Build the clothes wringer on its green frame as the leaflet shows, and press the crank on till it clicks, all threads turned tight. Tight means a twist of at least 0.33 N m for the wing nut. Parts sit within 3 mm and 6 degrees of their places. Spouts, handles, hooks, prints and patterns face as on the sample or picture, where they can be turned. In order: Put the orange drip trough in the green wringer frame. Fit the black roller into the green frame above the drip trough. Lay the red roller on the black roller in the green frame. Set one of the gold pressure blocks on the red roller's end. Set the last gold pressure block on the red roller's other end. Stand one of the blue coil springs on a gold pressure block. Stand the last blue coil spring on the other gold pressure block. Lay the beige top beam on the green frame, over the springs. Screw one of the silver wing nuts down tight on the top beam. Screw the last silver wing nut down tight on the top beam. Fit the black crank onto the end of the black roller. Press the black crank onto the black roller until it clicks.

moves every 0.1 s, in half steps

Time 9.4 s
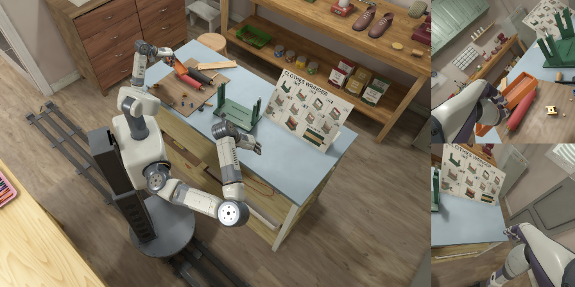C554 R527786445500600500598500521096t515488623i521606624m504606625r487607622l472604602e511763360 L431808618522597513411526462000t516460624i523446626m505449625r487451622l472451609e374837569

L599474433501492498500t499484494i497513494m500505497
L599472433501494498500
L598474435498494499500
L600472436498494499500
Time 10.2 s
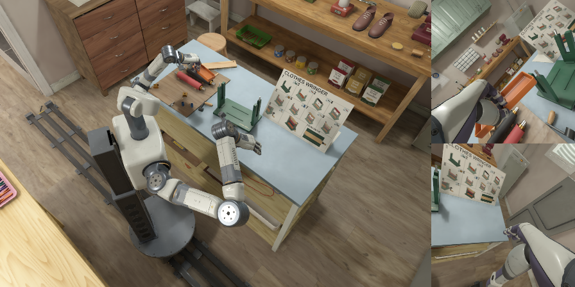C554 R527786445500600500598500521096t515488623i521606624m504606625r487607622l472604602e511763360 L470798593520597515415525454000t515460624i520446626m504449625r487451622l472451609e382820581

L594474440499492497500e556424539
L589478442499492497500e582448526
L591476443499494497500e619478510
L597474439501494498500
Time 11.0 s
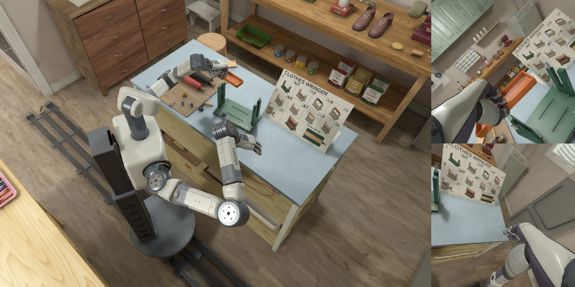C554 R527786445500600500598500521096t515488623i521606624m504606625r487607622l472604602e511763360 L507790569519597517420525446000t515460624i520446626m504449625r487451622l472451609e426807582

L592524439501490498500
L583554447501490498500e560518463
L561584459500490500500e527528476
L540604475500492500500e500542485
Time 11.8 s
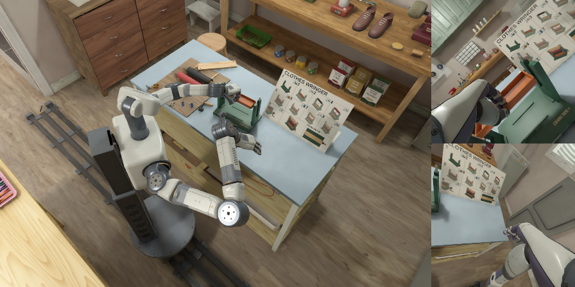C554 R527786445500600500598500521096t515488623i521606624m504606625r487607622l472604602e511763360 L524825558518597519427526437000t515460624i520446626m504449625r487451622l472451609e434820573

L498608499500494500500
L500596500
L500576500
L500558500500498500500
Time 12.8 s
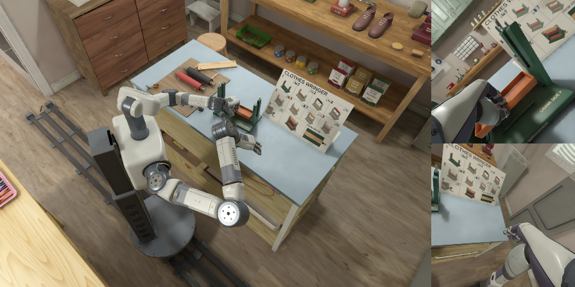C554 R527786445500600500598500521096t515488623i521606624m504606625r487607622l472604602e511763360 L524845558517597520429526435000t515460624i520446626m504449625r487451622l472451609e427830571

L501498498
hold
hold
hold
L501504503491502505500
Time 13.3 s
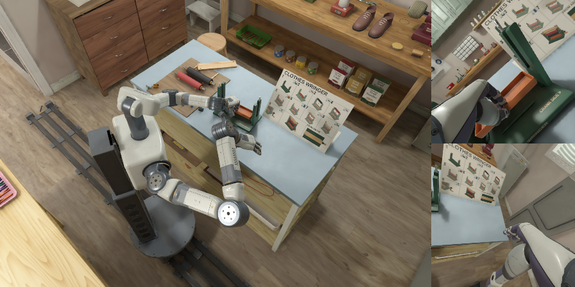C554 R527786445500600500598500521096t515488623i521606624m504606625r487607622l472604602e511763360 L524845558517597519429525435000t515460624i520446626m504449625r487451622l472451609e428830571

L503508503483502511500
L503512508476502518500
L504516506473504520500
L504518506479504515500
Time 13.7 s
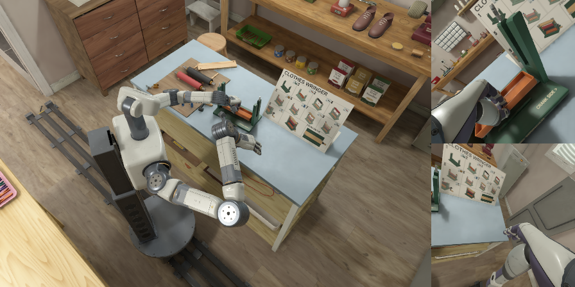C554 R527786445500600500598500521096t515488623i521606624m504606625r487607622l472604602e511763360 L524848559506600503425507434000t515460624i520446626m504449625r487451622l472451609e429829570

L503520503488502508500
L502516505499500502500
L502512505505500498500
L501510503512500492500
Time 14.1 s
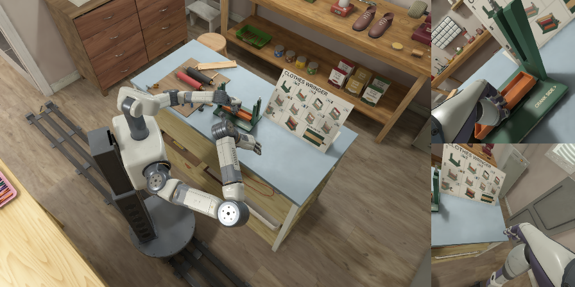C554 R527786445500600500598500521096t515488623i521606624m504606625r487607622l472604602e511763360 L524851559504600502425505434000t515461624i520447626m504449624r487452622l472451609e429830570

L499510502516500487500t499484494m500505497r501503499
L498514499518500486500
L498512499518500486500
L498510499
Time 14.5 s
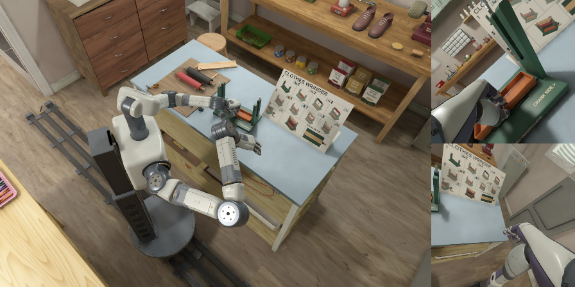C554 R527786445500600501598500521096t515488623i521606624m504606625r487607622l472604602e511763360 L524853558513598513426519436000t515461625i519447626m504450624r488453622l472451609e426832570

hold
L500502504503498499500
hold
hold
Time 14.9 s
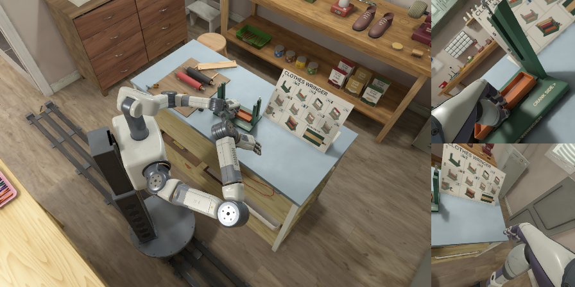C554 R527786445500600501598500521096t515488623i521606624m504606625r487607622l472604602e511763360 L524853558514598515426520435000t515461625i519447626m504450624r488453622l472451609e426833570

hold
L502500505t500492497i500506498m500502499r500501500
L502498505t499500500i500501500m500501500r500501500
Lt500502500i500498500m500498500r500498500l500498500
Lt500503500i500495500m500495500r500495500l499496500
Lt500507499i500488500m500489500r500489499l500487500
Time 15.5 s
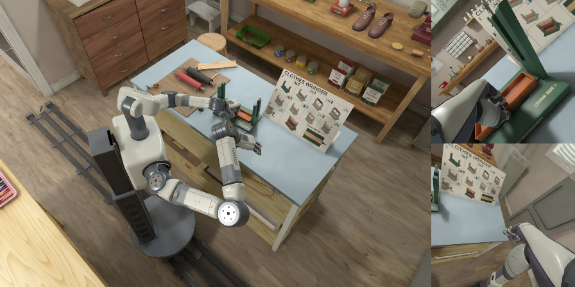C554 R527786445500600500598500521096t515488623i521606624m504606625r487607622l472604602e511763360 L524853559514598515426520435004t515466625i520446625m504448624r488451622l472450609e426833570

L500496500t500507499i501491500m500490501r500486500l500485501
L500486500m500493501l501489500
L498470499t500501500m500497501l501494500
L496444505499500502500t500498500r500498500l500498499
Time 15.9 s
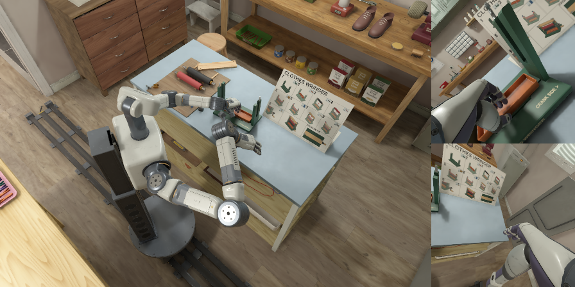C554 R527786445500600500598500521096t515488623i521606624m504606625r487607622l472604602e511763360 L524850559514598515426520435020t515472624i520437625m504438625r488438622l473435610e426832570

L490420513497500503500t500504500i500494500m500493500r500493500l500493500
L485398528493498506500t500516500i500482500m500481500r500482500l499482500
L478384541490496509500t500518500i500482500m500481500l500485500
L473376547489496511500r500488500l501490499
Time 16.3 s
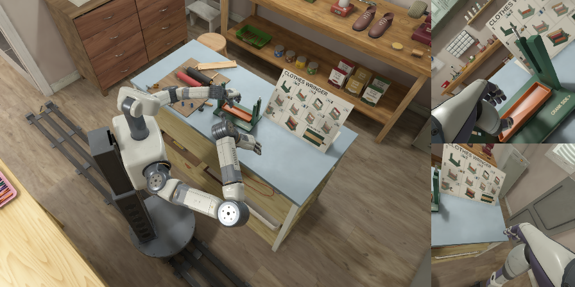C554 R527786445500600500598500521096t515488623i521606624m504606625r487607622l472604602e511763360 L521832564510599512427515434047t515484624i521422626m504422625r488422622l472420610e430825573

L470376550489496513500r500494500l501495499
L468378554489496513500e518426524
L464382559489496513500l500498500e507412531
L456398575486496514500e479398543
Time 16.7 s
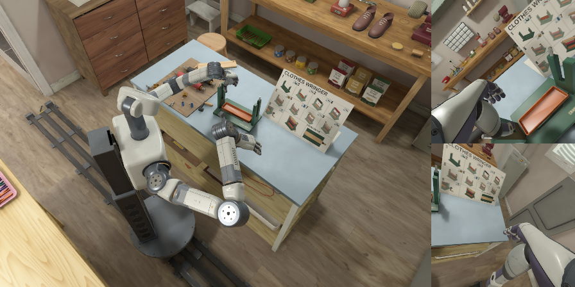C554 R527786445500600500598500521096t515488623i521606624m504606625r487607622l472604602e511763360 L515809574502600504428504431057t515489624i521418626m504417625r488417622l473415609e433811578

L445422590485494516500e448392551
L436462604483494515500e423412547
L431500610484494513500e420452535
L434538609484494513500e422490523
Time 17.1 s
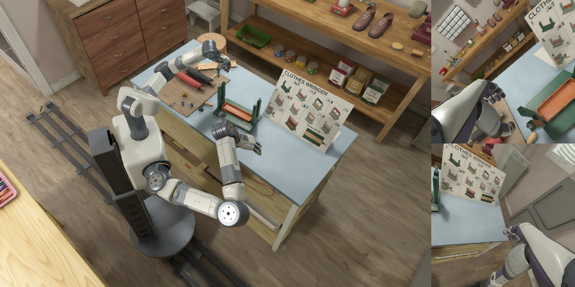C554 R527786445500600501598500521096t515488623i521606624m504606625r487607622l472604602e511763360 L503799592492599493430490429057t515490624i521418626m504417625r488417622l473415609e421794587

L437558606487494512500
L439570601487496510500
L437574600487496510500
L438574598489496511500
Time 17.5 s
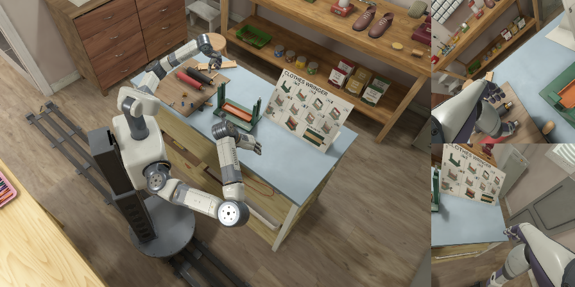C554 R527786445500600501598500521096t515488623i521606624m504606625r487607622l472604602e511763360 L490812611485598484434478428057t515490624i521418626m504417625r488417622l473415609e408796589

L440576599489496511500
L440576599489496511500
L441576597488496508500
L443574591490496509500
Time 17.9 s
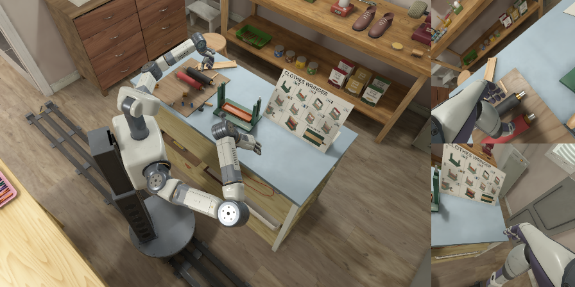C554 R527786445500600501598500521096t515488623i521606624m504606625r487607622l472604602e511763360 L478826630479595475438467429057t515490624i521418626m504417625r488417622l473415609e403798589

L449570581493496508500
L459566568493496508500
L468560554495498507500
L481550533
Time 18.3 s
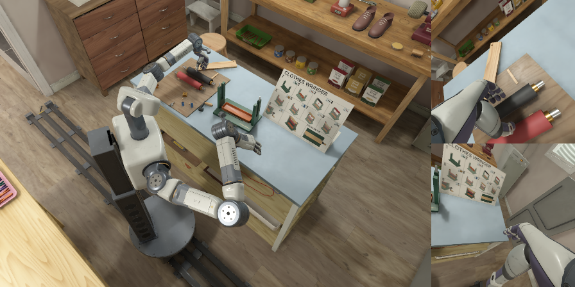C554 R527786445500600500598500521096t515488623i521606624m504606625r487607622l472604602e511763360 L470839644475592469441460430057t515490624i521418626m504417625r488417622l473415609e406799589

L491538518499500502500
L496522505
hold
hold
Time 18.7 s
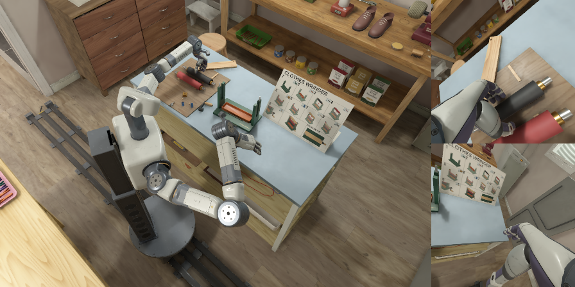C554 R527786445500600500598500521096t515488623i521606624m504606625r487607622l472604602e511763360 L468844646474591469441459430057t515490624i521418626m504417625r488417622l473415609e407801589

hold
L500514500
L499528502
L499540502
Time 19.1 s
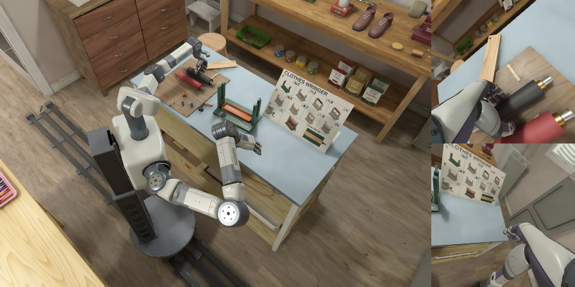C554 R527786445500600500598500521096t515488623i521606624m504606625r487607622l472604602e511763360 L468847646474591469441459430057t515490624i521418626m504417625r488417622l473415609e407802588

L500544500t500494500i500505500m500505500r500505500l500506500
L501542498
L500534500i500505500m500505500r500505500l500505500
L500520500t500496500i501500500m500505500r500505500l500505500
